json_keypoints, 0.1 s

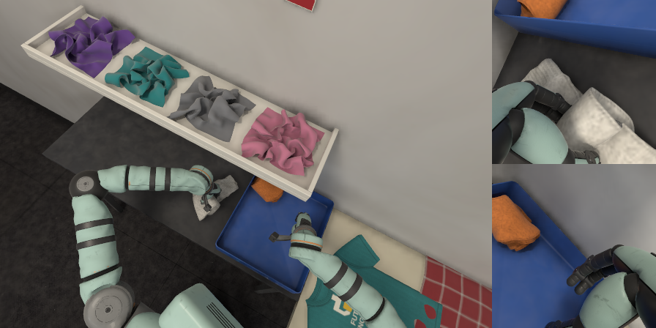R 561 -113 952, 0 0 -100, 100 0 0, 43, tips 12 11 105, 17 67 105, 3 67 105. L 537 199 835, -34 16 -93, -85 37 37, 30, tips 13 -18 104, 18 -60 105, 4 -61 105. Base. Camera 267 23 1776, 45 11 -89, 46 -88 12
{"right": {"points": [561.5, -113.9, 1071.9, 529.9, -113.5, 952.0, 592.6, -113.5, 951.8], "thumb": [12.3, 11.4, 104.6], "index": [17.4, 66.6, 105.1], "middle": [3.2, 66.8, 105.3]}, "left": {"points": [577.5, 180.6, 946.8, 515.7, 208.7, 844.8, 558.1, 190.2, 826.2], "thumb": [12.6, -18.1, 104.4], "index": [17.8, -60.5, 105.2], "middle": [3.6, -60.7, 105.0]}, "base": [0.0, 0.0, 0.000]}

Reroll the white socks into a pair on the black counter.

{"right": {"points": [561.4, -114.0, 1071.9, 529.6, -113.6, 952.0, 592.6, -113.7, 951.9], "thumb": [12.4, 11.2, 104.6], "index": [17.4, 66.1, 105.1], "middle": [3.2, 66.1, 104.8]}, "left": {"points": [570.6, 184.2, 951.6, 514.1, 209.3, 844.6, 565.7, 186.6, 828.2], "thumb": [12.7, -13.4, 104.4], "index": [17.8, -64.9, 105.2], "middle": [3.7, -65.1, 105.0]}, "base": [0.0, -0.1, 0.000]}
